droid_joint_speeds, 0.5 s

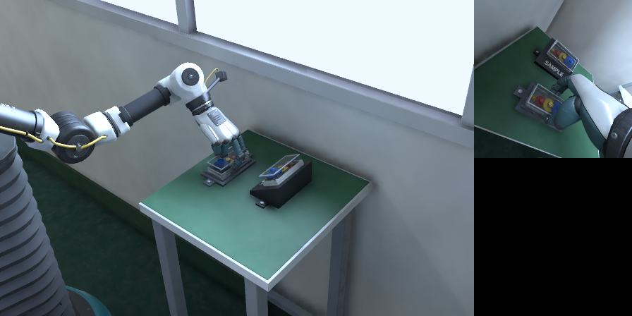R joints 45 -5 58 -40 -91 76, 608 -293 839, 0 -1 -100, 23 -97 1, 44, tips 14 18 124, 24 76 125, 6 77 125, -10 43 56, -22 42 51. Torso joints 312. Base. Camera 27 -1250 1649, 43 68 -59, 82 -57 -5

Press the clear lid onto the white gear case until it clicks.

[-0.01, 0.00, -0.02, 0.00, 0.03, 0.02, 0.70, 0.000, 0.000, 0.000, 0.000, 0.000, 0.000, 0.000, 0.000, 0.000, 0.000, 0.000, 0.000, 0.000, 0.000, 0.000, 0.000, 0.000, 0.000, 0.000]
